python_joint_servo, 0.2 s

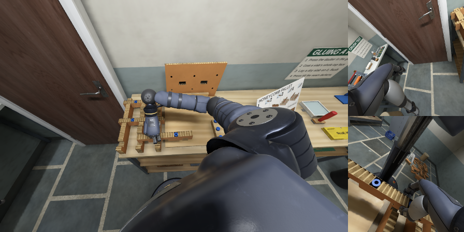R joints 38 35 -53 100 88 -101 -91, 372 -137 146, -2 -2 -100, -83 56 0, 25, tips 15 27 124, 24 66 125, 6 67 125, -10 42 57, -22 42 51. L joints 41 108 -66 131 54 -33 49, 380 420 257, 0 0 -100, -100 0 0, 96, tips 15 12 123, 21 -106 124, 4 -106 125, -13 -107 122, -28 -104 102. Torso joints 874. Base. Head -38 55. Camera 108 -44 724, 45 -35 -82, -61 -79 0
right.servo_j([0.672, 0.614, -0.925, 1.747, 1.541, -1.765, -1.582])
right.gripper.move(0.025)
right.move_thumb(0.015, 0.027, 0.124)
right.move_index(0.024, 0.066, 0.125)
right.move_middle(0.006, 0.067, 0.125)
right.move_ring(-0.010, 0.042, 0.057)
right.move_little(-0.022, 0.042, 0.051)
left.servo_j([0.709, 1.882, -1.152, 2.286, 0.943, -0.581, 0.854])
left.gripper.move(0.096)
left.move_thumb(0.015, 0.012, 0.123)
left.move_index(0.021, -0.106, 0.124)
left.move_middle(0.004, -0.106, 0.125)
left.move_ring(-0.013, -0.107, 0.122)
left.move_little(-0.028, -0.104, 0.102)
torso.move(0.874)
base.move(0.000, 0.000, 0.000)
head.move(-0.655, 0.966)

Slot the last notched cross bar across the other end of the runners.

right.servo_j([0.742, 0.474, -0.959, 1.615, 1.506, -1.770, -1.567])
right.gripper.move(0.010)
right.move_thumb(0.017, 0.045, 0.118)
right.move_index(0.023, 0.057, 0.122)
right.move_middle(0.006, 0.059, 0.122)
right.move_ring(-0.010, 0.042, 0.056)
right.move_little(-0.021, 0.041, 0.051)
left.servo_j([0.708, 1.881, -1.152, 2.284, 0.944, -0.579, 0.852])
